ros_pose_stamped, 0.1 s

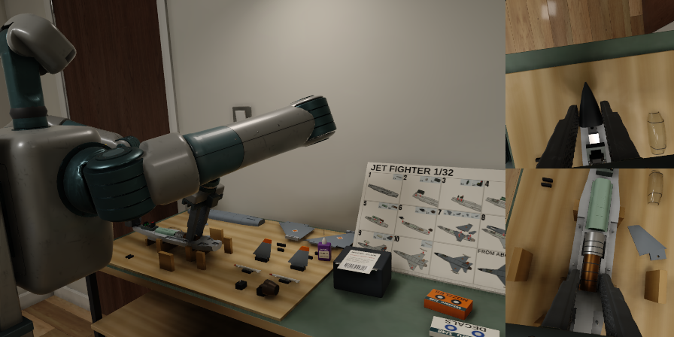R 495 19 880, 0 38 -93, 100 0 0, 30. L 494 306 879, 0 7 -100, 100 0 0, 32. Base. Camera -350 -816 1315, 80 57 -20, 57 -82 -6
right_pose: {position: {x: 0.4946, y: 0.0195, z: 0.8795}, orientation: {x: -0.692, y: -0.696, z: -0.135, w: 0.136}}
right_gripper: {position: 0.0297}
left_pose: {position: {x: 0.4938, y: 0.3060, z: 0.8793}, orientation: {x: -0.706, y: -0.707, z: -0.026, w: 0.025}}
left_gripper: {position: 0.0318}
base: {forward: 0.0000, left: 0.0000, turn_left: 0.000}

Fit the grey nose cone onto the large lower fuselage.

right_pose: {position: {x: 0.4946, y: 0.0193, z: 0.8772}, orientation: {x: -0.693, y: -0.696, z: -0.135, w: 0.135}}
left_pose: {position: {x: 0.4948, y: 0.3058, z: 0.8752}, orientation: {x: -0.706, y: -0.707, z: -0.025, w: 0.024}}
left_gripper: {position: 0.0285}
base: {forward: 0.0000, left: -0.0001, turn_left: 0.000}
